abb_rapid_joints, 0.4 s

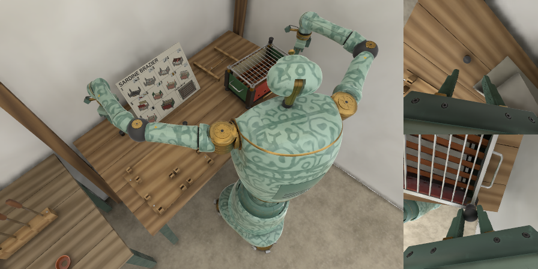R joints 116 53 -100 87 135 -112 18, 551 -337 995, 1 0 -100, 79 -61 0, 26. L joints 104 73 -90 50 126 -113 -106, 462 673 947, 0 0 -100, 87 -50 0, 51. Torso joints 260. Base. Camera -339 407 1912, 51 -11 -85, -27 -96 -4
T_ROB_R: MoveAbsJ [115.9,52.9,-100.2,87.1,135.5,-112.1,17.7], vmax, fine, tool0;
T_ROB_R: g_MoveTo 26.4;
T_ROB_L: MoveAbsJ [103.6,72.8,-90.0,49.5,125.7,-112.6,-106.4], vmax, fine, tool0;
T_ROB_L: g_MoveTo 50.5;
Set_torso [260.2];
Set_base [0.0,0.0,0.0];

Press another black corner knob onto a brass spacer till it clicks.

T_ROB_R: MoveAbsJ [116.1,52.4,-100.4,86.5,136.1,-112.8,17.9], vmax, fine, tool0;
T_ROB_R: g_MoveTo 40.4;
T_ROB_L: MoveAbsJ [103.4,72.8,-90.1,49.5,125.7,-112.2,-106.5], vmax, fine, tool0;
Set_base [-0.1,0.0,0.0];
